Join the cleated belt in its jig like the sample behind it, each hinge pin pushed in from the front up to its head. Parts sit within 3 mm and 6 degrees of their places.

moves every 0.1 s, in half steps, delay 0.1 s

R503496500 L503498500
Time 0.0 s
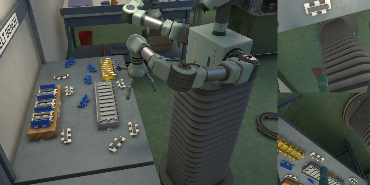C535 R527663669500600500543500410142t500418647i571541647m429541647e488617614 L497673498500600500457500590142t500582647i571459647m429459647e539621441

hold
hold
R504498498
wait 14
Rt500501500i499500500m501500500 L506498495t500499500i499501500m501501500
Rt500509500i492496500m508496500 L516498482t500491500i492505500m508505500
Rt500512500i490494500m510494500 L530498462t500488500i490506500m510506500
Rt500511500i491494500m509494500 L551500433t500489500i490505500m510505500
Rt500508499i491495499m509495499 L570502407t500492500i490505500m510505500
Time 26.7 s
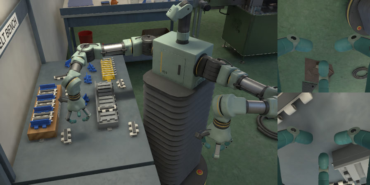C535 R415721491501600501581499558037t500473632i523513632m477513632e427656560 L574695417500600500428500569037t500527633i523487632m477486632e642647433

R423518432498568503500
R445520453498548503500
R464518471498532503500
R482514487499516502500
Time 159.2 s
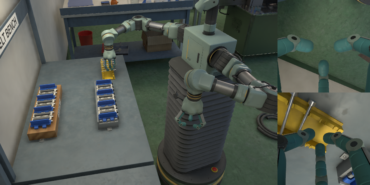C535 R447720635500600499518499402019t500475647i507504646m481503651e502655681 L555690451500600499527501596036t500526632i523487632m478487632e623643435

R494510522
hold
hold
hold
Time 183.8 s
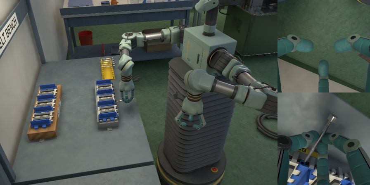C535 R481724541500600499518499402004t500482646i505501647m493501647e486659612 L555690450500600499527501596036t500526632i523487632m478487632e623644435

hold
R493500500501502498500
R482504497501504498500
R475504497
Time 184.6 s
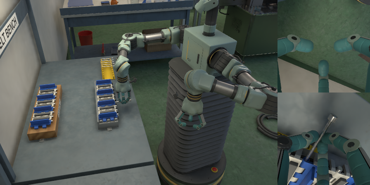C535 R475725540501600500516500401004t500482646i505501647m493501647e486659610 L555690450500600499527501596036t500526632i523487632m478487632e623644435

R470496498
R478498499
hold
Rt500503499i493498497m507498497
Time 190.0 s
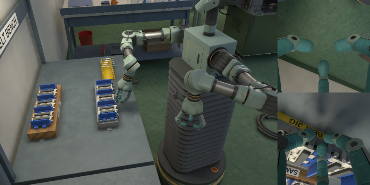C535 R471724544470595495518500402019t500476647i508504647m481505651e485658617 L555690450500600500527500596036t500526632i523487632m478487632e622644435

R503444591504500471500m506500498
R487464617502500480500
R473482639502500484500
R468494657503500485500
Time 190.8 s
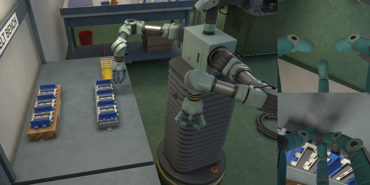C535 R465716590495600499517500402017t500475647i508504647m485505649e490651658 L555690451500600500527501596036t500526632i523487632m478487632e623643435

R457504664501500491500
R454506665502500494500
R450506664501500496500
R448506663
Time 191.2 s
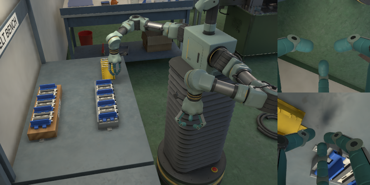C535 R458717614499600499517499402017t500475647i508504647m485505649e496651672 L555690451500600499527501596036t500526632i523487632m478487632e623643435

R447506662
R450508654
R454510642
R463512616e514500518
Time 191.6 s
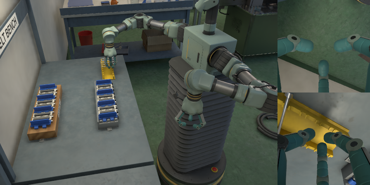C535 R449719641500600499517499402017t500475647i508504647m485505649e504652683 L555690451500600499527501596036t500526632i523487632m478487632e623643435

R473516584
R484514550502500501500
R492510524
hold
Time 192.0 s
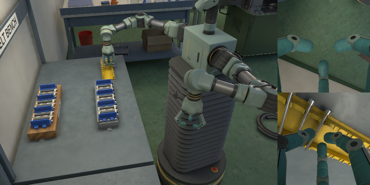C535 R444722654500600499517499402017t500475647i508504647m485505649e506652687 L555690451500600499527501596036t500526632i523487632m478487632e623643435

hold
hold
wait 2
R504496498
R504496495
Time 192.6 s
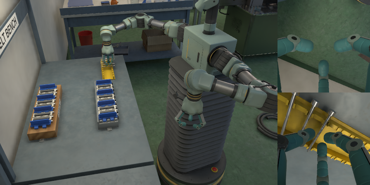C535 R443722655500600500517500402017t500475647i508504647m485505649e506652687 L555690451500600499527501596036t500526632i523487632m478487632e623643435

hold
hold
hold
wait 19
R502512501
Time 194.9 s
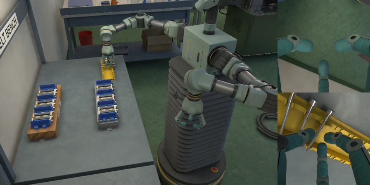C535 R443722654500600500517500402017t500475647i508504647m485505649e506652686 L555690451500600499527501596036t500526632i523487632m478487632e623643435

R502526504
R502536504
R500534503
R502524501
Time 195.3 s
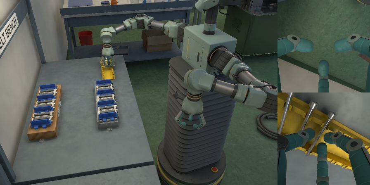C535 R443726655500600500517500402017t500475647i508504647m485505649e506654686 L555690451500600499527501596036t500526632i523487632m478487632e623643435

hold
hold
hold
Rt500505500i497498500m510498498
Rt500506500m511497498
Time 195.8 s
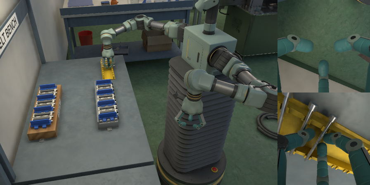C535 R443729655500600500517500402016t500476647i507504647m485505649e506655686 L555690451500600499527501596036t500526632i523487632m478487632e623643435

Rt500506500
Rt500506500
Rt500506499m504499498
Rt500504499
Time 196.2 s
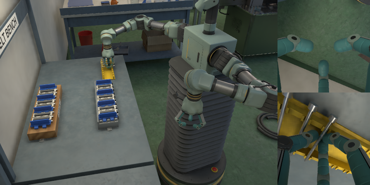C535 R443729655500600500517500402006t500482647i506503647m493503648e506655686 L555690451500600499527501596036t500526632i523487632m478487632e623643435

Rt500503498i494497497m508496496
Rt500504498i493496496m509495495
R503492500i492496496m510495495
R503482500i493497497m508496496
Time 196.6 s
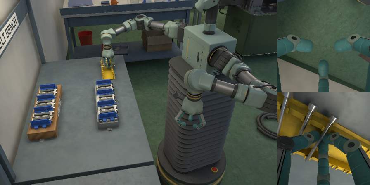C535 R443729655500600500517500402003t500484647i506502647m493503648e506655686 L555690451500600499527501596036t500526632i523487632m478487632e623643435

R505470496
R510460490
R522456469
R541456441
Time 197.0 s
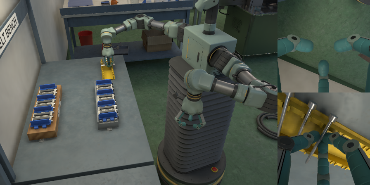C535 R444724654500600500517500402003t500484647i505502648m493502648e506653687 L555690451500600499527501596036t500526632i523487632m478487632e623643435

R562462411
R577468390
R587474377
R590476370e473488466
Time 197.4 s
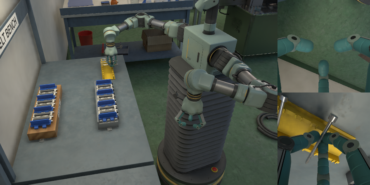C535 R454719639500600500517500402003t500484647i505502648m493502648e506651686 L555690451500600499527501596036t500526632i523487632m478487632e623643435

R588478366
R583480362
R573482358
R563484353
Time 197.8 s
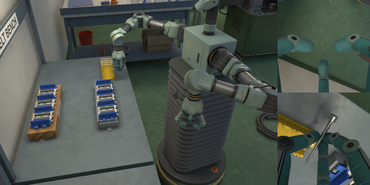C535 R467716620499600500517500402003t500484647i505502648m493502648e502650681 L555690451500600499527501596036t500526632i523487632m478487632e623643435

R549490350
R536494345
R525496343
R519496341
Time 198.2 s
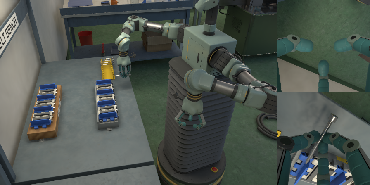C535 R476714594500600500517500402003t500484647i505502648m493502648e492650663 L555690451500600499527501596036t500526632i523487632m478487632e623643435

R516500346e464502345
R513504349
R513516363
R512532385
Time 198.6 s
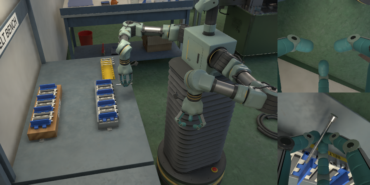C535 R478714568500600500517500402003t500484647i505502648m493502648e485650638 L555690450500600499527501596036t500526632i523487632m478487632e623644435

R509546420
R506550455
R503540482
hold
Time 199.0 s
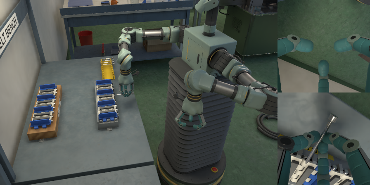C535 R480721551500600500517500402003t500484647i505502648m493502648e484655622 L555690450500600500527500596036t500526632i523487632m478487632e623644435

R500508503
hold
hold
hold
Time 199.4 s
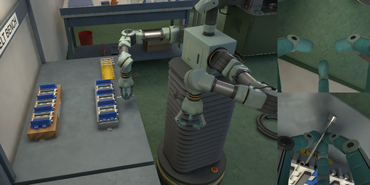C535 R480724551500600500517500402003t500484647i505502648m493502648e484657621 L555690451500600499527501596036t500526632i523487632m478487632e623644435

hold
hold
R502496504
R501496506
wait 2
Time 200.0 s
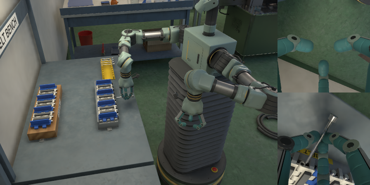C535 R480724551500600500517500402003t500484647i505502648m493502648e484657621 L555690450500600499527501596036t500526632i523487632m478487632e623644435

R502498504
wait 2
R492502501501504496500
R481506499501506491500
R474506496501506491500
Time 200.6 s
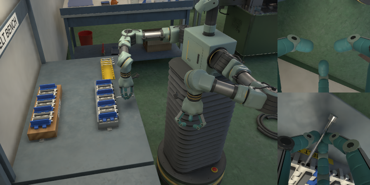C535 R479725551501600500516500401003t500484647i505502648m493502648e484658621 L555690450500600499527501596036t500526632i523487632m478487632e623644435

R471502496
R469500495
R468498496
R465498497
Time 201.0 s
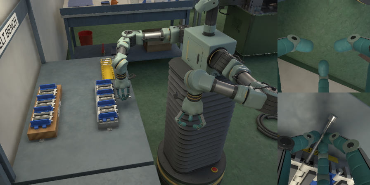C535 R475725550505600501514500401003t500484647i505502648m493502648e485658619 L555690450500600499527501596036t500526632i523487632m478487632e623644435

R467496498
R477496498
hold
Ri492497496
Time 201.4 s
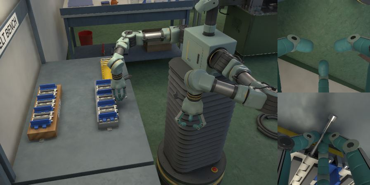C535 R470725549505600501515500401003t500484647i507502648m495502648e485658617 L555690450500600499527501596036t500526632i523487632m478487632e623644435

R496498502i491497495m507496496
Rt500505498m508496495
hold
Rt500498500i500503500m499500500
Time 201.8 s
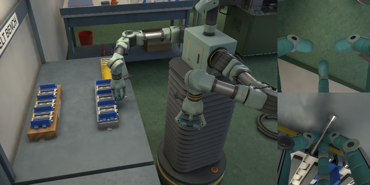C535 R469725549504600501515500401003t500484647i507501648m496502647e485658616 L555690450500600499527501596036t500526632i523487632m478487632e622644435

Ri500503500
Ri500503500m498500501
Rt500498500i500502500m497500501
Rt500498500m495500502
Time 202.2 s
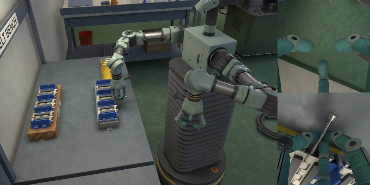C535 R469725549504600501515500401006t500482647i510504649m497502647e485658617 L555690450500600499527501596036t500526632i523487632m478487632e622644435

Ri498501499m495499501
Rt500498499
Rt500498500i498500499
Rt500498500i498500499m495500502
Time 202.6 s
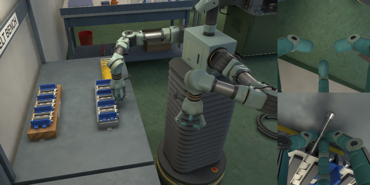C535 R469725549504600501515500401008t500479647i510505649m497502647e485658617 L555690450500600499527501596036t500526632i523487632m478487632e622644435

Rt500497500
hold
Rt500497500i497499499
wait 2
R505486504497502510500i497499498m494500502
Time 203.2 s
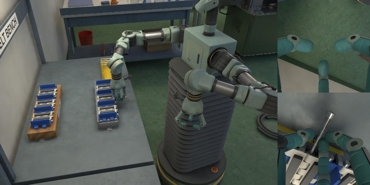C535 R469725549504600501515500401011t500475647i510505649m497502647e485658617 L555690450500600499527501596036t500526632i523487632m478487632e622644435

R517472507495500521500m493501502
R540466517495498531500m493501502
R566470528495496534500m498502500
R583480536494496535500m502501499
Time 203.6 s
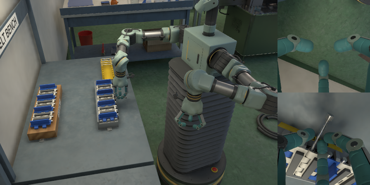C535 R474721551490599498515500401013t500475647i507504647m490502649e484655622 L555690450500600500527500596036t500526632i523487632m478487632e623644435

R586488538494496535500m503501498
R570504529494496532500
R551520518496498529500
R529530508
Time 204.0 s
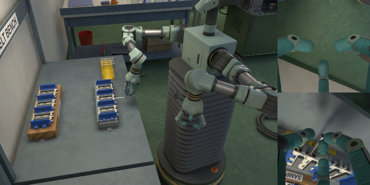C535 R484721555472596495518500402012t500475647i507504647m493503647e484653626 L555690451500600499527501596036t500526632i523487632m478487632e623644435

R514534505499500509500
R500526503
R490514500
R480502498
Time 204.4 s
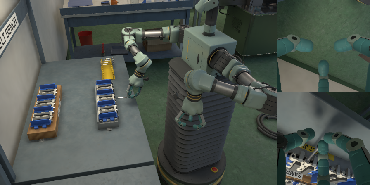C535 R486726556467594494518500402012t500475647i507504647m493503647e484656625 L555690450500600500527500596036t500526632i523487632m478487632e622644435

R471498496
R468494494
R464494491m500501499
R457494491m499502499
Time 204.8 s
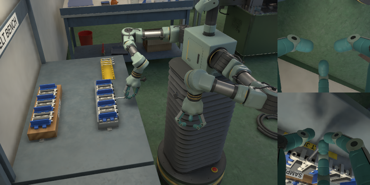C535 R481726555467594494518500402012t500475647i508504647m493503647e484657625 L555690450500600499527501596036t500526632i523487632m478487632e623644435

R448494490
R438496490m496501501
R438496490m499500501e500498493
R447496491m500499501e500496493
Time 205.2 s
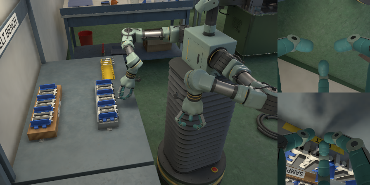C535 R471725552467594494518500402013t500475647i508504647m492505646e484657625 L555690450500600499527501596036t500526632i523487632m478487632e622644435

R459496495
R477498498m501499500
hold
R493498503m496500502
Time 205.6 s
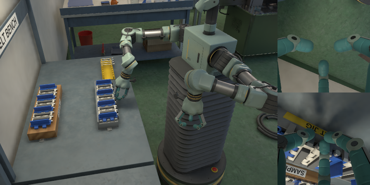C535 R466725551467594494518500402011t500475647i509504647m496504645e484656624 L555690450500600499527501596036t500526632i523487632m478487632e623643435

Rm492500503
Rm488500504
Rm485501505
Rm481501506
Rm478501506
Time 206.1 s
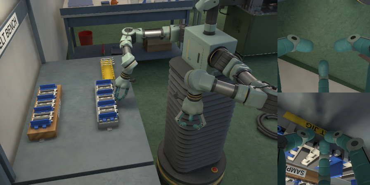C535 R466725551467594494518500402011t500475647i510504648m496504645e484656624 L555690450500600499527501596036t500526632i523487632m478487632e623643435

R503498507m476502507
R519496514501500498500m475502507
R529484528501500488500m476502506
R529462548506502472500m481502505
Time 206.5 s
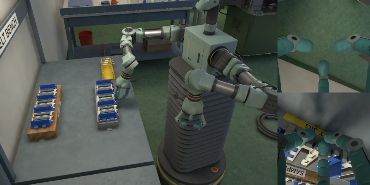C535 R469725552468594494519500402016t500475647i508504647m487504649e484656625 L555690450500600500527501596036t500526632i523487632m478487632e622643435

R518450575506502465500m494500502
R500452599505500469500m502500500
R485468623504500478500
R473482643503500482500
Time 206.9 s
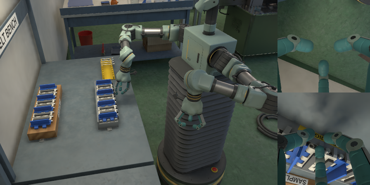C535 R471719564484599497518500402023t500475647i507504647m477505652e485651638 L555690450500600500527500596036t500526632i523487632m478487632e623643435

R465490657503500482500
R462494665503500482500
R459496665503500485500
R457498664502500487500
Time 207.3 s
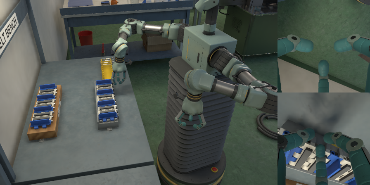C535 R466717586493600498518500402022t500475647i507504647m478505652e489650655 L555690451500600499527501596036t500526632i523487632m478487632e623643435

R456498663501500491500
R456498663502500494500
R453498664
R451498662501500498500e543490563
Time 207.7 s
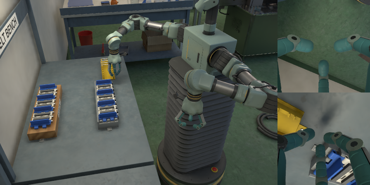C535 R457717617500600499518499402022t500475647i507504647m478505651e499650677 L555690451500600499527501596036t500526632i523487632m478487632e623643435

R450498661e538492553
R449498658
R452502651
R456508639
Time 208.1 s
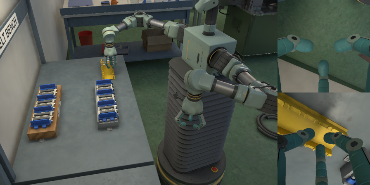C535 R448717644500600499518499402022t500475647i507504647m478505651e506649686 L555690451500600499527501596036t500526632i523487632m478487632e623644435

R466518611
R478526575
R489526542
hold
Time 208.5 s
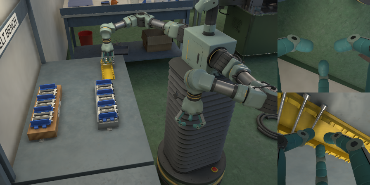C535 R442721661500600499518499402022t500475647i507504647m478505651e507652687 L555690451500600499527501596036t500526632i523487632m478487632e623644435

hold
hold
hold
hold
hold
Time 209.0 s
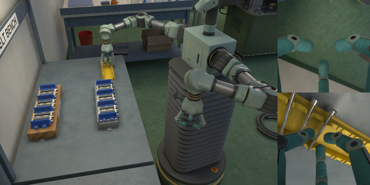C535 R442722663500600500518500402022t500475647i507504647m478505651e507652688 L555690451500600499527501596036t500526632i523487632m478487632e623644435

R502498497
hold
hold
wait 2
R503510500
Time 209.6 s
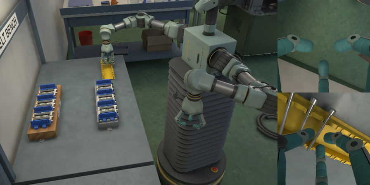C535 R442722662500600500518500402022t500475647i507504647m478505651e507652687 L555690451500600499527501596036t500526632i523487632m478487632e623644435

R504524501
R504534501
R504532501
R504522501
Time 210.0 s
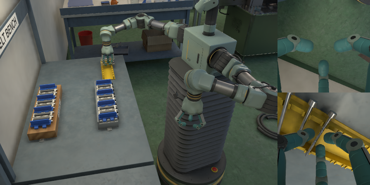C535 R442727662500600500518500402022t500475647i507504647m478505651e507654687 L555690451500600499527501596036t500526632i523487632m478487632e623644435

hold
hold
hold
Rt500504500i497498500m518497495
Rt500505500
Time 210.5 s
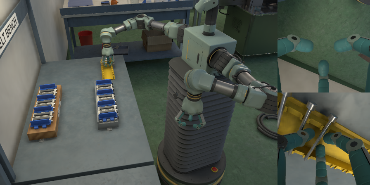C535 R442729662500600500518500402021t500475647i507504646m479505651e507655687 L555690451500600499527501596036t500526632i523487632m478487632e623644435

Rt500505500i497498500
Rt500505500
Rt500505500
Rt500505500
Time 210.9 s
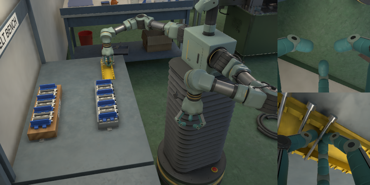C535 R442729662500600500518500402007t500481647i506502647m493503648e507655687 L555690451500600499527501596036t500526632i523487632m478487632e623644435

Rt500502499i495498498m506498497
Rt500503498i493497497m508496496
R503492500i493497496
R503482500t500505498i492497496m509496496
R504470495
